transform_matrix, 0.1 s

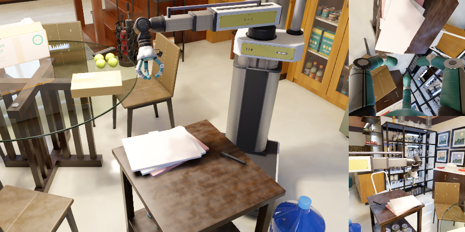R 518 -454 335, 45 31 -84, 69 48 54, 44, tips 0 -30 132, 26 15 132, -26 15 132. Camera 1833 42 1058, -80 -23 -55, -28 96 1
matrix: -0.574 0.685 0.448 0.518 0.819 0.484 0.309 -0.454 -0.005 0.544 -0.839 0.335; gripper: 0.044; thumb: 0.000 -0.030 0.132; index: 0.026 0.015 0.132; middle: -0.026 0.015 0.132

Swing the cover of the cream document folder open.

matrix: -0.574 0.676 0.461 0.518 0.819 0.478 0.318 -0.454 -0.005 0.560 -0.828 0.310; gripper: 0.045; index: 0.026 0.015 0.133; middle: -0.026 0.015 0.133
